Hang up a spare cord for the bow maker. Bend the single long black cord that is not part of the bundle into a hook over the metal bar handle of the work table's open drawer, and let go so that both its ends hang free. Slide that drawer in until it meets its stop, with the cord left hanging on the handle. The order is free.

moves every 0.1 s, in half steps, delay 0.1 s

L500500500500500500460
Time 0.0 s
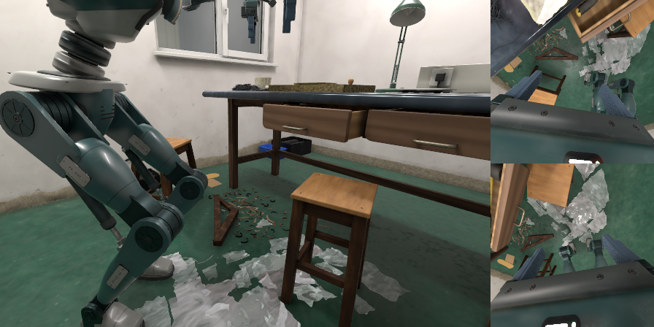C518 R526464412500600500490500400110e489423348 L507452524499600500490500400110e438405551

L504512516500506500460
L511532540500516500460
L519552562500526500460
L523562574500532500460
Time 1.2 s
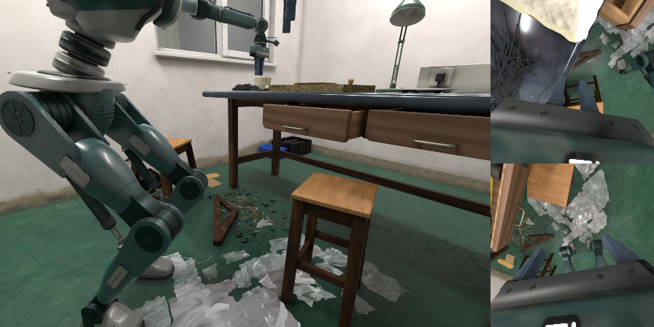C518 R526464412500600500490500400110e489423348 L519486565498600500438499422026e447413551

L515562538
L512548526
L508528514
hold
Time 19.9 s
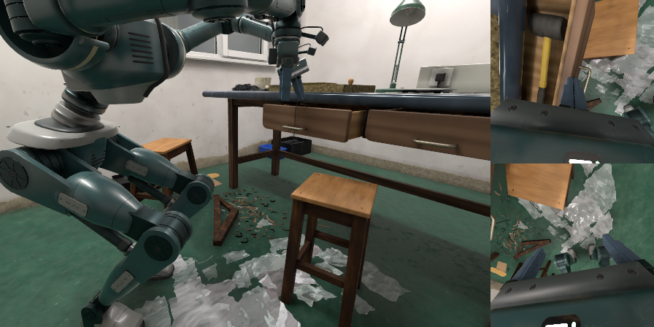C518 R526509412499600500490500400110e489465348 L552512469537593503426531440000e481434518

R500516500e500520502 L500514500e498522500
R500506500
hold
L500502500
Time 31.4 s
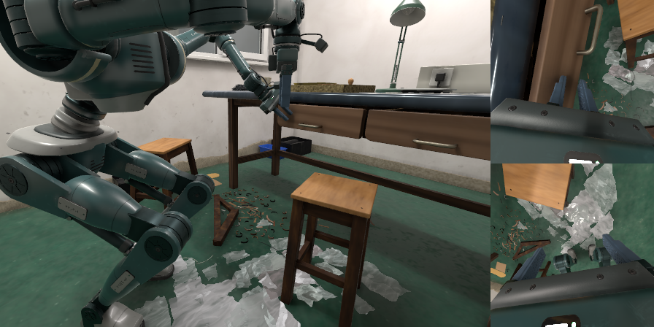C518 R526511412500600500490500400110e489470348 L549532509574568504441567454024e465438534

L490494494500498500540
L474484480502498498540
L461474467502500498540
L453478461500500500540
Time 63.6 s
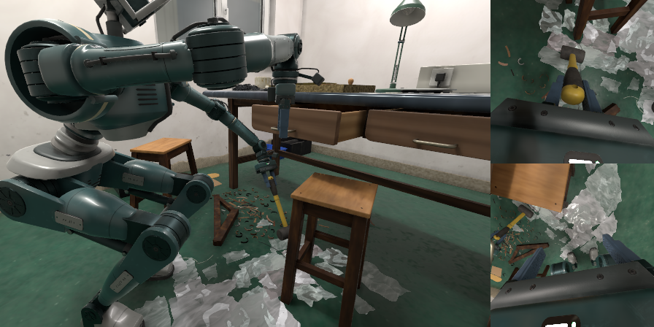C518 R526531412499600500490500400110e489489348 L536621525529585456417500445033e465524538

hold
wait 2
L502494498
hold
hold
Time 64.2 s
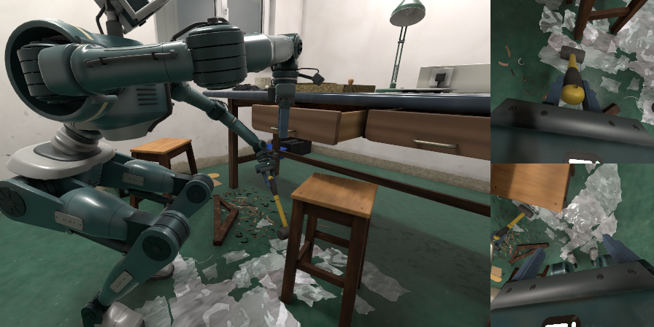C518 R526531412499600500490500400110e489489348 L536621525529585456417500445033e465524538

hold
L502508496496500496500
L506520492498500494500
L506526492e500530482
L508526492500500494500e502532480
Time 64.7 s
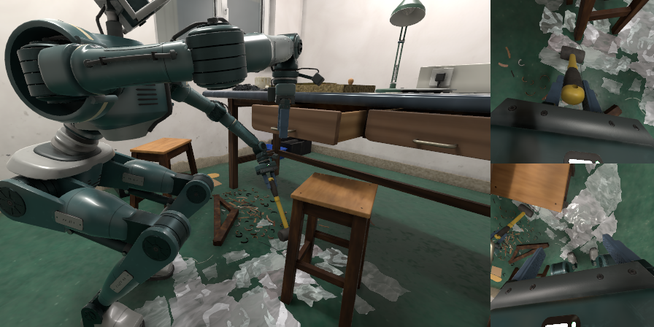C518 R526531412499600500490500400110e489489348 L537623525531585456417502445033e466527536

L506528492e502528478
L508526490500500494500e504526476
L506522492500500494500e504526480
L506516494498500494500e502522480
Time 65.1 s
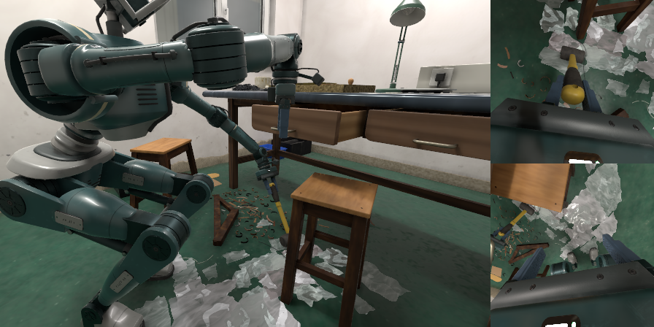C518 R526531412499600500490500400110e489489348 L538630523533585458417505445033e467533531

L502510498e500516488
Le498506498
hold
hold
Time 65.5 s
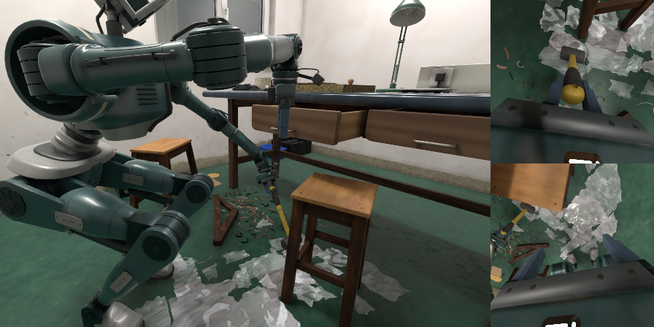C518 R526531412499600500490500400110e489489348 L539633522534585459417507445033e468536528

hold
L500498498
L500502498
L500504498
L500502500
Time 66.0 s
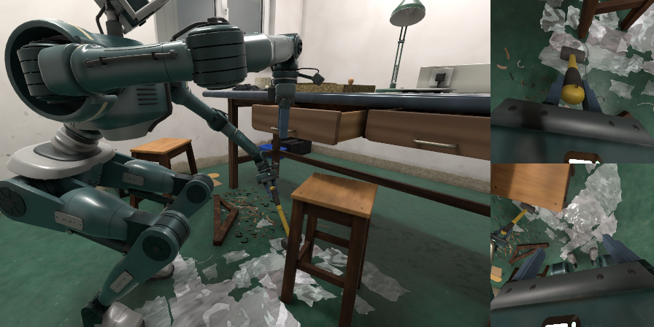C518 R526531412499600500490500400110e489489348 L539634522534585459417507445033e468537528

L500502498
L500502498
L500502500
L500502500
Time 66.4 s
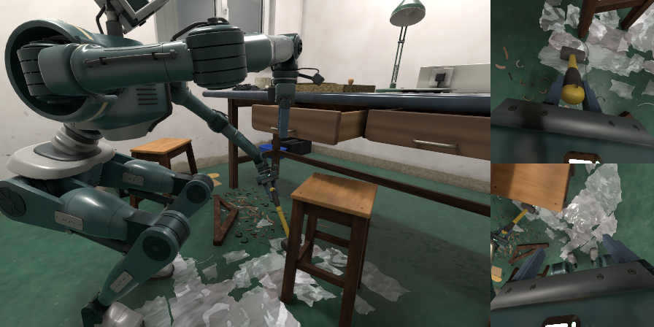C518 R526531412499600500490500400110e489489348 L539635522534585459417507445033e469538526

L500504498
L500504498e496512490
L500496500e498498502
Le498494508
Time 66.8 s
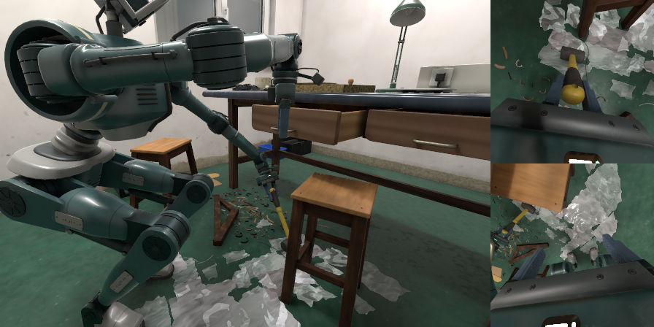C518 R526531412500600500490500400110e489489348 L539636523534584459417507445033e469540524

L500496498
hold
hold
hold
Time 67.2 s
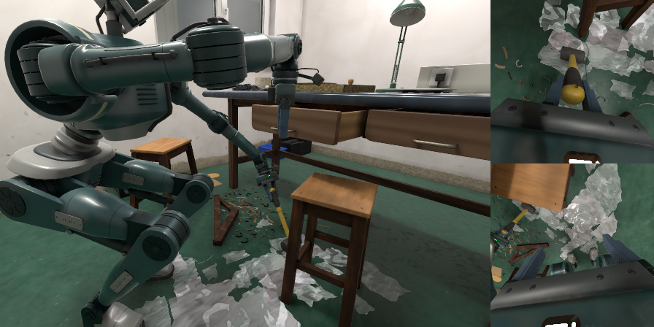C518 R526531412499600500490500400110e489489348 L539636522534585459417507445033e469539525

hold
L496498496
L492498494
L490498492
L488498490e486500514
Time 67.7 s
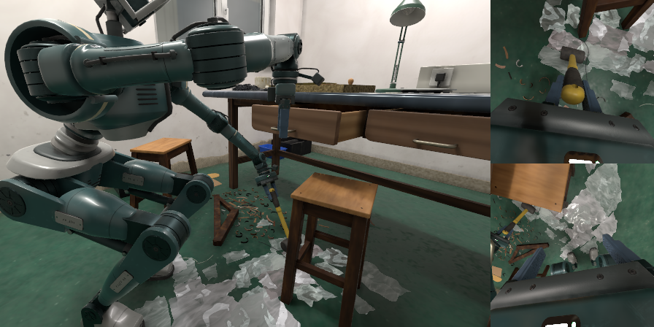C518 R526531412500600500490500400110e489489348 L538636522535584459417508445033e468538526

L488498492498504500500e488502510
L490498492e490500508
L488498494e492496510
L488498494e494496510
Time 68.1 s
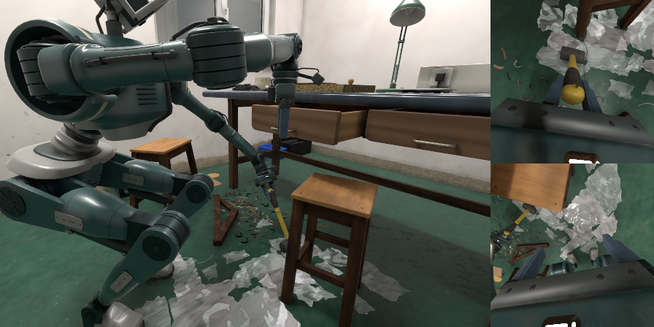C518 R526531412500600500490500400110e489489348 L537636520535584459417508445033e465538529

L488498492e494498510
L490498492e494498508
L488498492496504500500e494498506
L488498492e496498506
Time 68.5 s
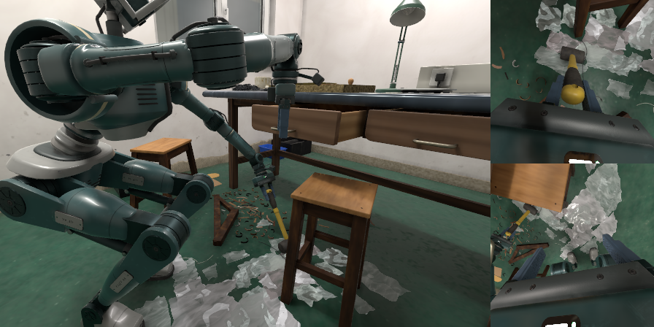C518 R526531412499600500490500400110e489489348 L534636519535584459417508446033e463537531

L492496494498502500500e496496508
L492496496e494496510
L490496496e492498510
L490498494498502500500e492498506
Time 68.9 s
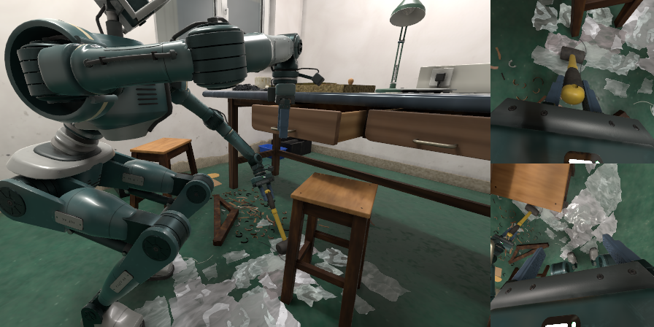C518 R526531412499600500490500400110e489489348 L532636518534584458416507447033e462536533

L492498494e494498506
L492498492498502498500e494498506
L490498494e494498508
L490498492e494498506
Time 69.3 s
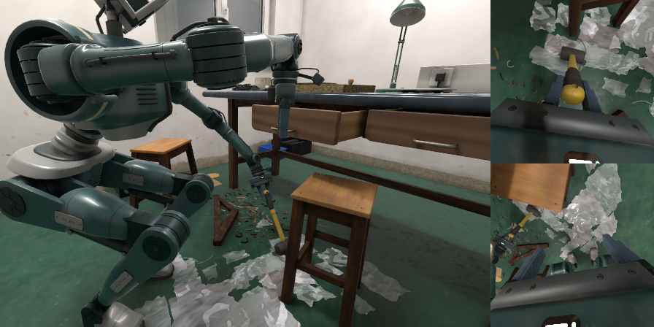C518 R526531412499600500490500400110e489489348 L530636516534584458415508447033e461535534

L490498494498502500500e494498506
L490498494e496498506
L490498494e494498506
L490498492500502502500e494498506
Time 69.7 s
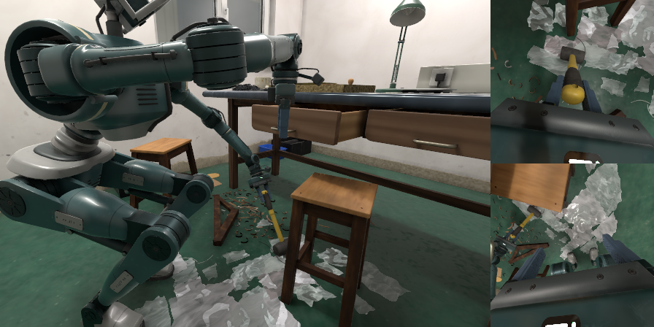C518 R526531412499600500490500400110e489489348 L528636515534584458415508447033e460534535

L490498492500504502500e496498504
L488500494e494498504
L488500494e496498504
L490500494e496496504
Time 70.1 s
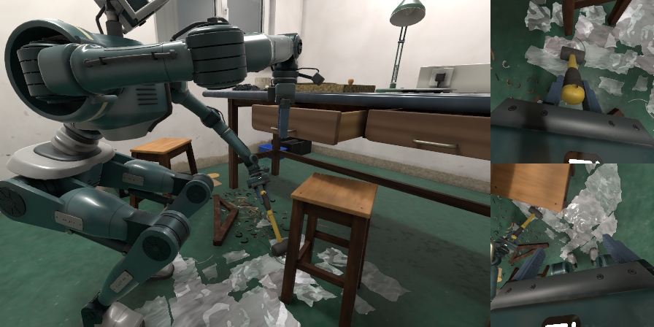C518 R526531412500600500490500400110e489489348 L526636514533584458415508448033e459534536

L488500492e496496504
L488500492e498498504
L488500492498504502500e498498502
L490500494e498498502
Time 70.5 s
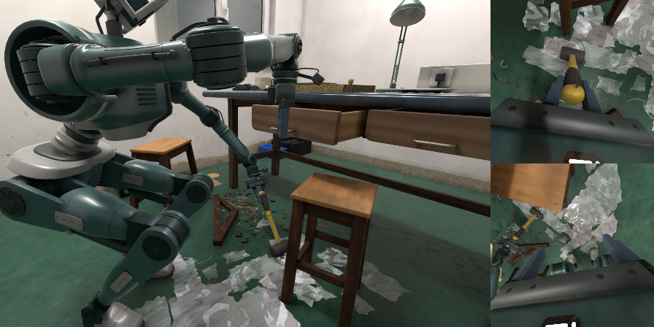C518 R526531412500600500490500400110e489489348 L524636512533584458415508448033e457533538

L490500494e498498504
L490500494e498498504
L492500494498504502500
hold
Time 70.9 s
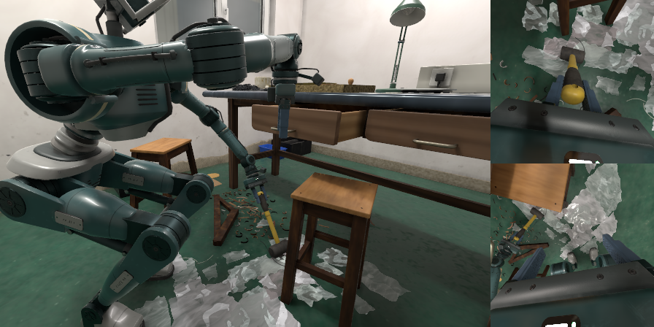C518 R526531412499600500490500400110e489489348 L523636511534584458415509449033e457532539

hold
hold
L500498500
L504500502
L506500504
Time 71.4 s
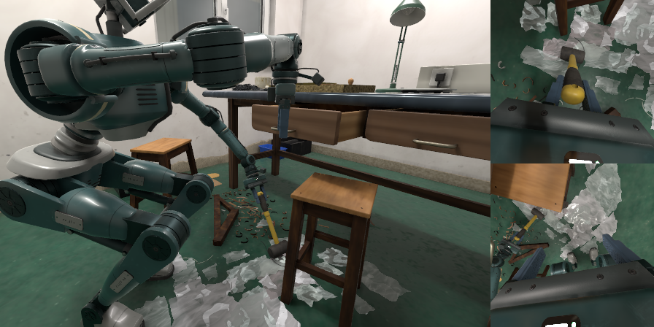C518 R526531412500600500490500400110e489489348 L523636511533584457414508450033e457532539

L508498506500500502500
L510498506
L510498508
L512498508
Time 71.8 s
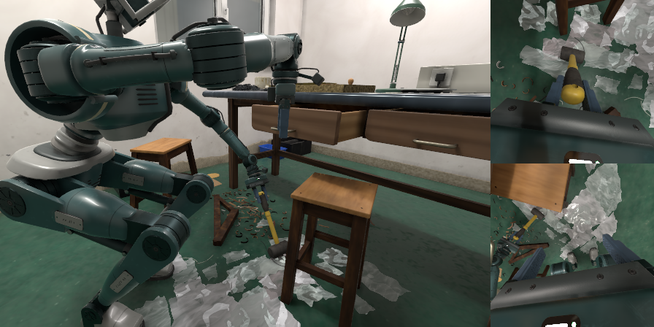C518 R526531412500600500490500400110e489489348 L524636512531584456414505450033e458533537

L512498508502498496500
L512498508502496496500
L512500508
L512500508
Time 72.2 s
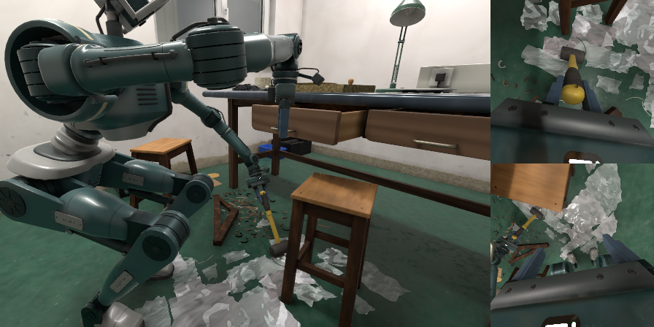C518 R526531412500600500490500400110e489489348 L526636513531585456414505450033e459534536

L512500508
L514498508
L510500506
L510500506502496498500
